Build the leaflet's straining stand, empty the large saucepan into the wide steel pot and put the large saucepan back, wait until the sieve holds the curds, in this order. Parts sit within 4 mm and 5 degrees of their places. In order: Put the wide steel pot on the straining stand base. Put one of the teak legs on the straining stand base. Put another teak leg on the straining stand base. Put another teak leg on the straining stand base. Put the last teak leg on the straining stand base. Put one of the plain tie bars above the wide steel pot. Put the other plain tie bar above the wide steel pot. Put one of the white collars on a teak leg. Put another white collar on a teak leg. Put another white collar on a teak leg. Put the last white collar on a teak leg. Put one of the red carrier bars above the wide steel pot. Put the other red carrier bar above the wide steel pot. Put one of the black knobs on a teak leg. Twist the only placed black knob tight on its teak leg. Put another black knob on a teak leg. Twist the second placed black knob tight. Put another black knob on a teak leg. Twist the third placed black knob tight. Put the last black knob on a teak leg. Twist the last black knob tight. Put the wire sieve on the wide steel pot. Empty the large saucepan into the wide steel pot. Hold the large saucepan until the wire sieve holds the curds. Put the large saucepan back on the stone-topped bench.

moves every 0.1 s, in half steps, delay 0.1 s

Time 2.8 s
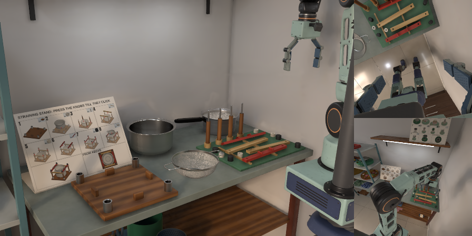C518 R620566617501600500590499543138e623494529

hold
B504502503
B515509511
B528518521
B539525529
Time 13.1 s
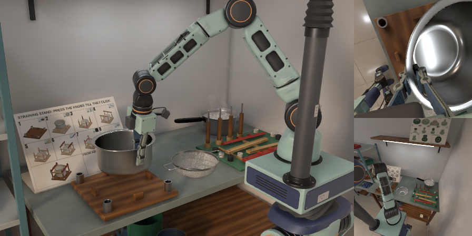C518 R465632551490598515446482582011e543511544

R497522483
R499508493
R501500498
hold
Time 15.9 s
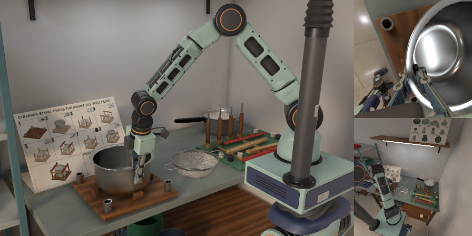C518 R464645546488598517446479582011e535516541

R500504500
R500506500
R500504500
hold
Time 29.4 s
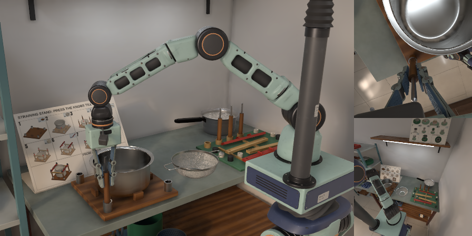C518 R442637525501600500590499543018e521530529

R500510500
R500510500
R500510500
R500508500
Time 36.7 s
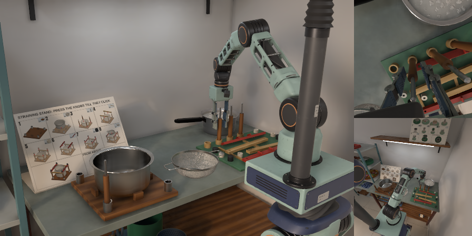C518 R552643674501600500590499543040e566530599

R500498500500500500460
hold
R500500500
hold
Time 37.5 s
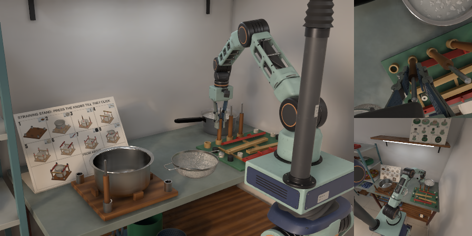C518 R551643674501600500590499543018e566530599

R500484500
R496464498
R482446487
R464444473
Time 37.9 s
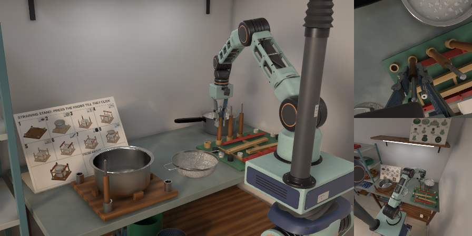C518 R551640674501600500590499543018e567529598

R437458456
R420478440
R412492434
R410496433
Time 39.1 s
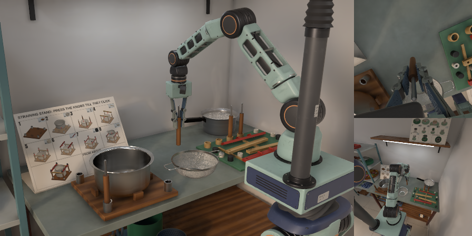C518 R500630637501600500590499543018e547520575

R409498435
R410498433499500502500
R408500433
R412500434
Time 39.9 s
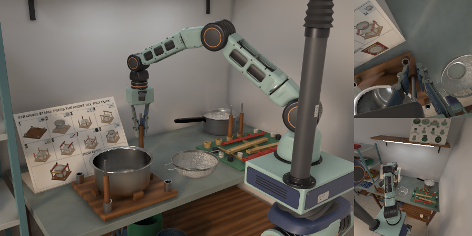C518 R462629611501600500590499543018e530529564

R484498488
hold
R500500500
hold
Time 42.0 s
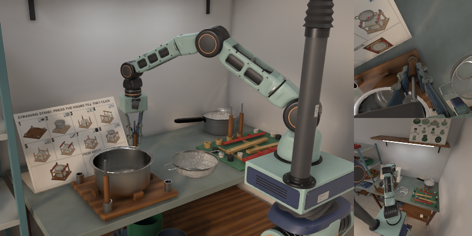C518 R458636607501600500590499543018e526533563

R500512500
R500512500
R500510500
R500510500
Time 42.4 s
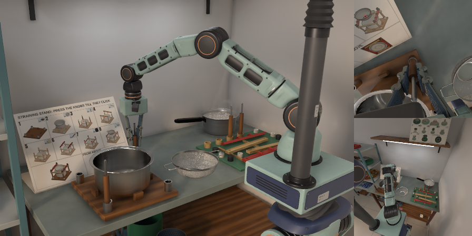C518 R458639607501600500590499543018e526534564

R500510500
R500508500
hold
hold
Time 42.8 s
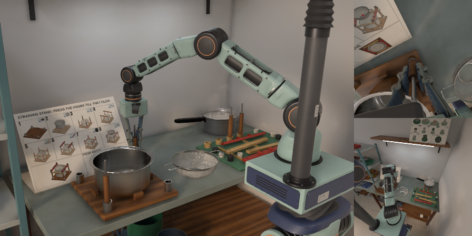C518 R458640607501600500590499543018e525535564

R500500500
hold
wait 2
R500500500500500500516
hold
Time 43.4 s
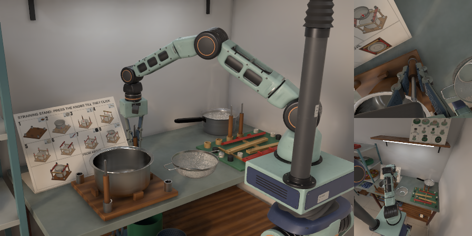C518 R458640607501600500590499543018e526535564

hold
hold
hold
hold
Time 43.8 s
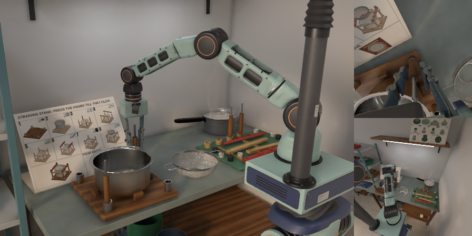C518 R458640607501600500590499543034e526535564

R500486500
R500468500
R500442500
R500420500
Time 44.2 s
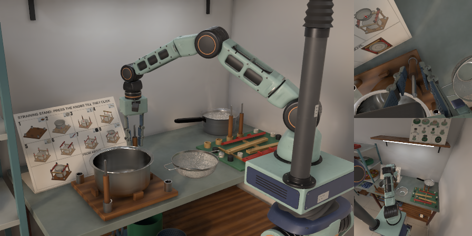C518 R458637607501600500590499543034e526534563

R500402500
R503396499
R507394504
R518402513
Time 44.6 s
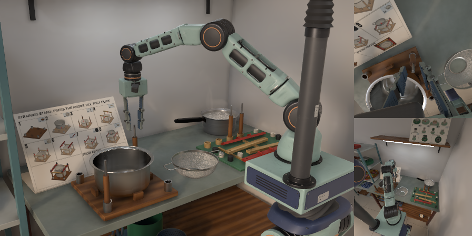C518 R458617607500600500590499543034e531527562

R546434534
R574472554
R586498565
R588508566
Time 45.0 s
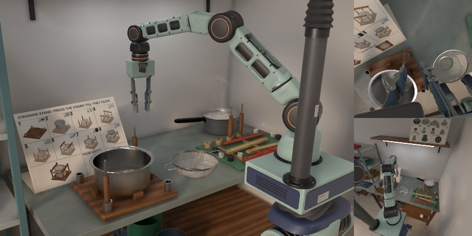C518 R467602614500600501590499543034e538520563

R586512565
R588512566501500498503
R589512564
R587510563
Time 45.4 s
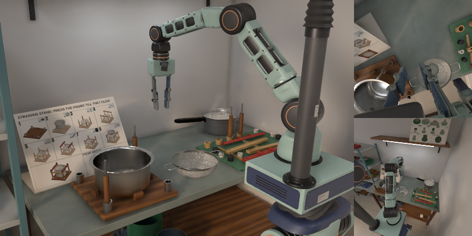C518 R487605628501600500590499543035e547515567

R587510563
R586510565
R587512563500500500500
R587512563
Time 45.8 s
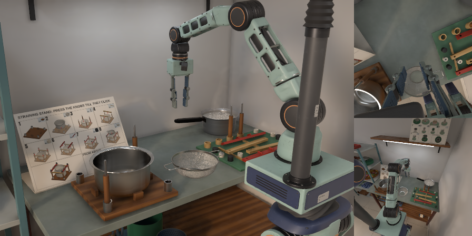C518 R506607641501600500590499544037e555513572

R588512566
R588512566
R586510565
R587510563
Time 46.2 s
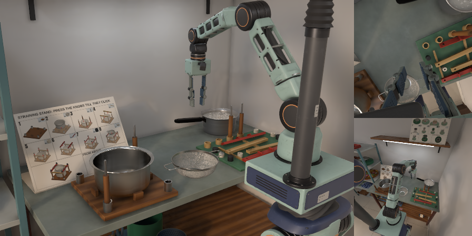C518 R525609655501600500590499543037e561514579

R587512563
R588512566500500500503
R586512565500500500503
R587510563501500498503
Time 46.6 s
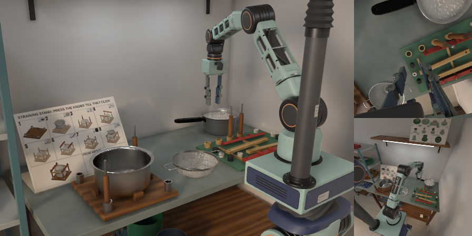C518 R544612669500600500590500544038e567518587

R579510557
R568510552
R552508539
R536504527
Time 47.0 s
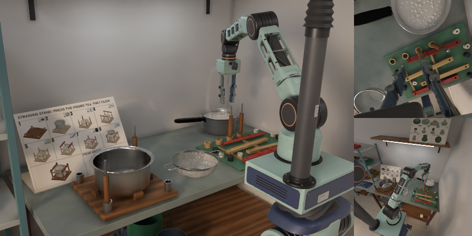C518 R561614681501600499590499544040e573524596

R516500512
hold
hold
hold
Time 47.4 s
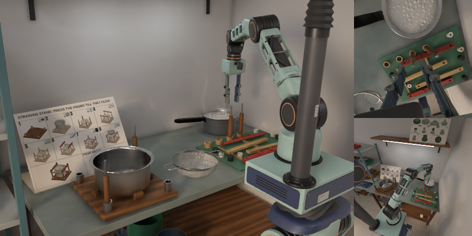C518 R566614684501600500590499544040e575527599

hold
R500514500
R500532500
R500554500
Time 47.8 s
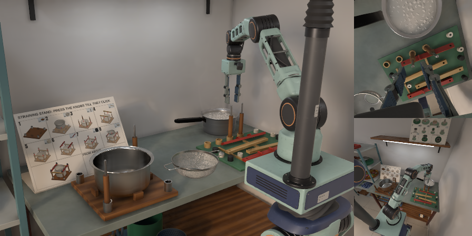C518 R566615684501600500590499543040e575527599

R501570498499500502500
R502580501
R502580501
R500568500e488522512
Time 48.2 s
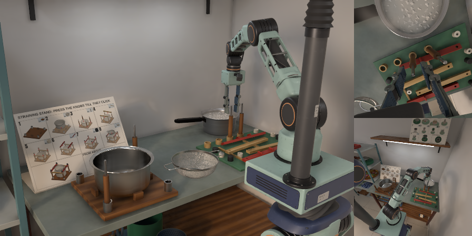C518 R566629684500600499590500543040e575531602

R498550499
R498534499
R500524500
R500512500
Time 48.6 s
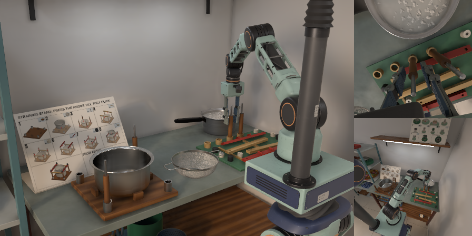C518 R566641684500600499590500544040e573535604

R500504500
hold
R500500500500502500460
hold
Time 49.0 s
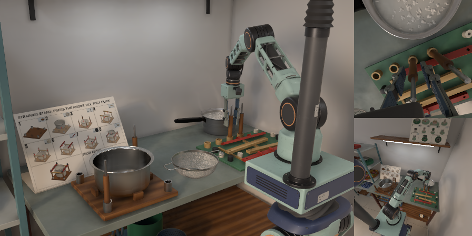C518 R566643684500600500590500543040e573536605

R500500500
hold
hold
hold
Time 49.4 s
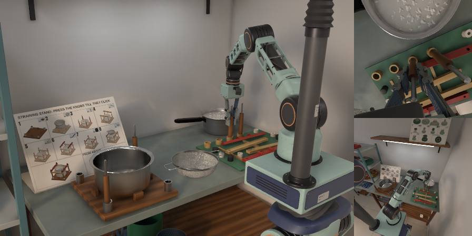C518 R566643684500600500590500543019e573536605

hold
hold
R500484500
R499464497
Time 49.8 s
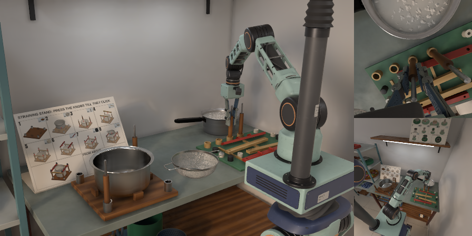C518 R566643684500600499590500543018e573536605

R495440488
R485430472
R468440446
R454460422
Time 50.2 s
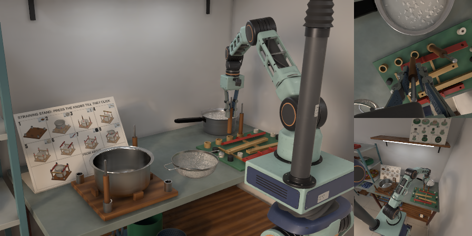C518 R564630680500600500590500543018e573529600

R445480408
R443490403
R445496404
R446498406
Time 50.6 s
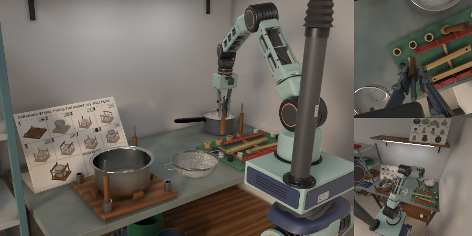C518 R552626660501600500590499543018e569516586

R444498405
R444498405
R442498405
R444498405
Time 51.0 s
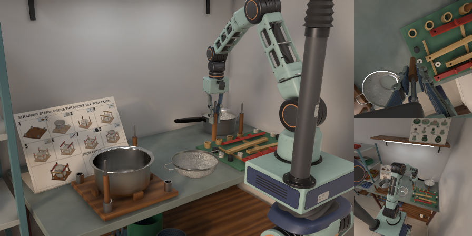C518 R539626640501600500590499543018e567508573

R446496406
R445496404
R443498403
R444498405
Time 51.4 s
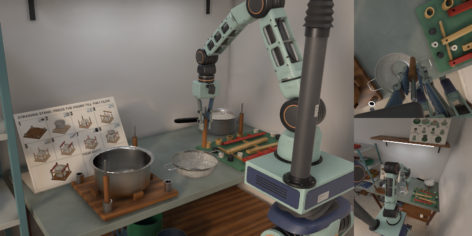C518 R527625619501600500590499543018e566503562

R445498408
R446498406
R445498404
R442498405
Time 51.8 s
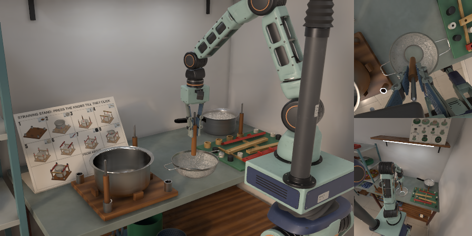C518 R515625599501600500590499543018e565501553

R444496405
R444498405
R446500406
R444502405
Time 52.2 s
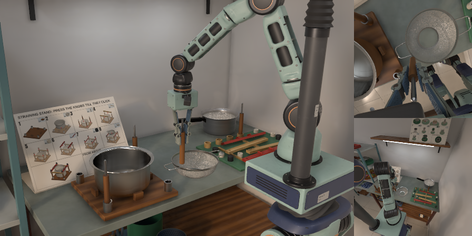C518 R502624578501600500590499543018e563500546

R450506415
R457512425499500502500
R469518449
R483522471
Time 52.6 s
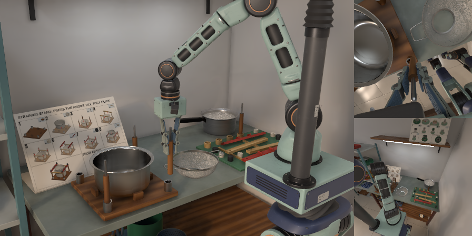C518 R492626561500600500590499543018e558501541

R492514489
hold
hold
hold
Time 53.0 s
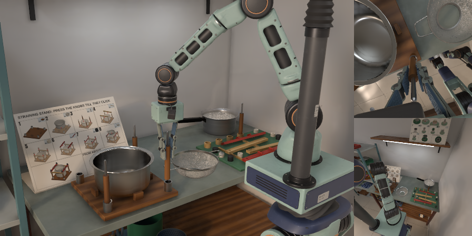C518 R490629559500600500590500543018e555502541

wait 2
R503502499
R504506497
R502508496
R501510498
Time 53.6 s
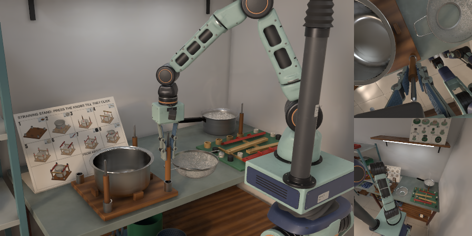C518 R491630558500600500590500543018e555502541

R500510500
R500510500
R500510500
R502510501
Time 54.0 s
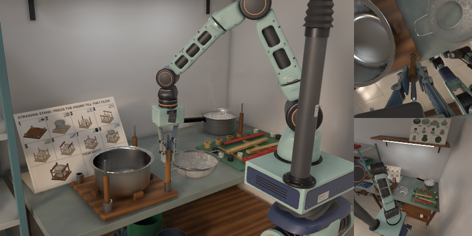C518 R491632558500600500590500543018e554503541

R500512500
R500512500
R500510500
R500510500
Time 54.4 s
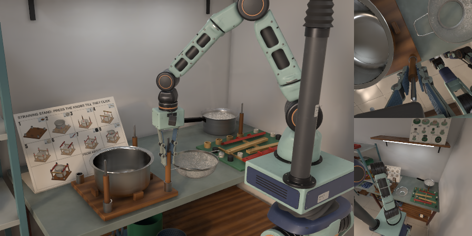C518 R491634558500600500590500543018e553504541

R500510500
R500510500
R500510500
R500510500
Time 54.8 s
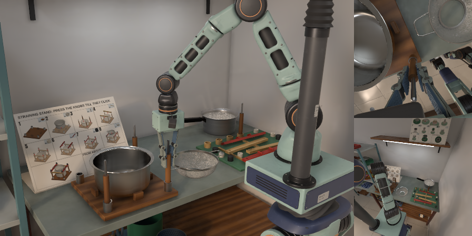C518 R491637558500600500590500543018e551505542

R500510500
R500510500
R500510500
R500510500
